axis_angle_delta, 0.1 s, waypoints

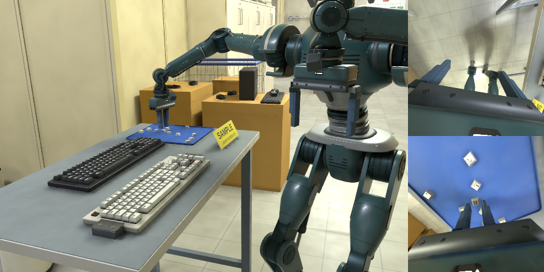R 205 -690 36, 0 0 -100, 99 12 0, 23. L 489 170 228, 0 0 -100, 0 -100 0, 110. Base. Camera 1171 509 419, -68 -68 -28, -70 72 -3

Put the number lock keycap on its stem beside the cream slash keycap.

right position: -0.1 0.1 -1.1; rotation: -0.38 -0.06 0.92 0.4
left position: 0.0 0.0 0.0
base: 0.0 0.0 0.0
